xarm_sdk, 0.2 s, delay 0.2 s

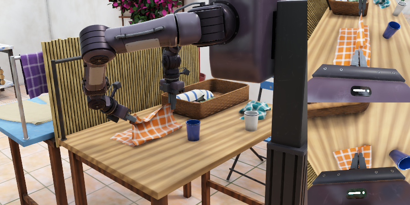R 471 -127 96, 3 0 -100, -99 13 -3, 2. L 503 101 100, -9 -78 -62, -99 13 -3, 2. Camera -448 1068 583, 62 -72 -29, -77 -64 -5
right.set_servo_cartesian([470.9, -127.2, 96.4, -178.4, 0.0, -97.5])
right.set_gripper_position(14)
left.set_servo_cartesian([503.3, 101.3, 99.7, -176.9, -51.9, -100.2])
left.set_gripper_position(14)

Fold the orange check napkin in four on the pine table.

right.set_servo_cartesian([502.2, -131.8, 73.8, -179.3, 0.0, -97.5])
right.set_gripper_position(1)
left.set_servo_cartesian([534.6, 96.5, 77.2, -178.0, -51.9, -99.4])
left.set_gripper_position(0)
